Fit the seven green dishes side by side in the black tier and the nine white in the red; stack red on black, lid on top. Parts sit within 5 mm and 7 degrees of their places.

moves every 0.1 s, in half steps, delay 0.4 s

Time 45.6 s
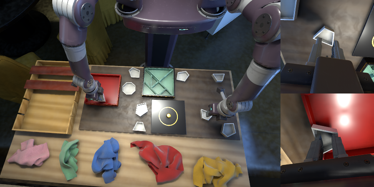C571 R436692313500600500506500600024e451574342 L589688284499600500400499505026e584570320

L548514471498452498500
L523510485498476498500
hold
L500500502
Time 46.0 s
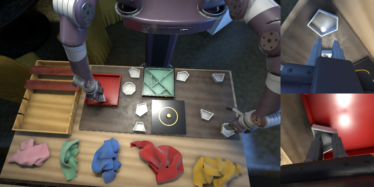C571 R436692313500600500506500600024e451573342 L609689271499600500420499440026e596581319

hold
hold
hold
hold
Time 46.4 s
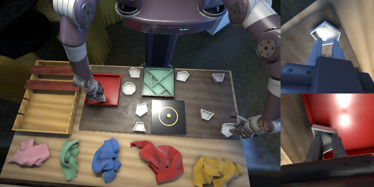C571 R436692313500600500507500600024e451573342 L613691268500600500430500428026e599589319

R498498502 L498498502
hold
hold
hold
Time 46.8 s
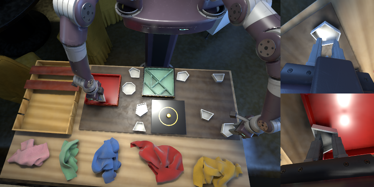C571 R436692313500600500507500600024e451573342 L613691268500600500430500429026e599588319

hold
hold
hold
hold
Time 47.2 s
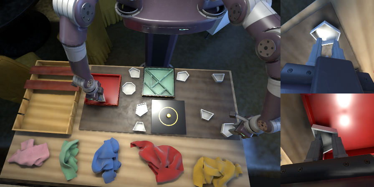C571 R435692313500600500507500600024e451574342 L613691268500600500430500429026e599588319

hold
hold
hold
hold
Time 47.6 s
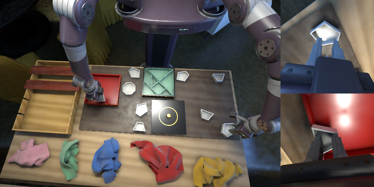C571 R435692313500600500507500600024e451574342 L613691268500600500430500429026e599588319

hold
hold
R500506502 L500512502
R500514502 L500526502
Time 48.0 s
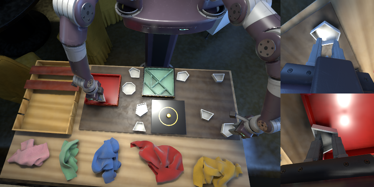C571 R435692313500600500507500600024e451574342 L613691268500600500430500429026e599588319

R500520500 L500532502500498498500
R500522500 L500532502
R500524502 L500532502498500500500
R500524500 L500530502
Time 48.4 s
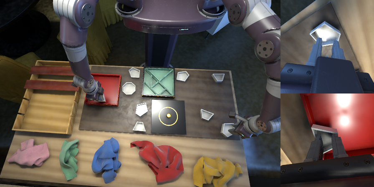C571 R436694313500600500507500600024e451575342 L613694268500600500430500429026e599591319

R502522498 L500524504
R502516498 L500518502
R500510498 L500514502
R500506500498498500490 L500510502500500500521
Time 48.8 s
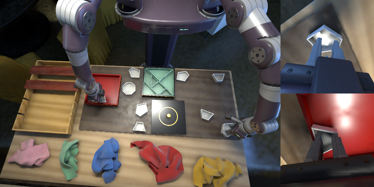C571 R435699313500600500507500600024e450579341 L613700268500600500430500428026e599597319

R500500500498498500490 L500506502
R500500502500500500492 L500500502
hold
R500496500 L500498502500500500505
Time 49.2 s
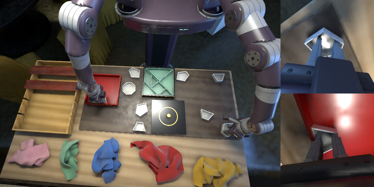C571 R436703312500600500506500600019e450583340 L613705268500600500430500428026e599602319

R500488502 L500492502
R502476502 L500482502500500500508
R502462502 L500466502
R504450502500500500524 L500452504
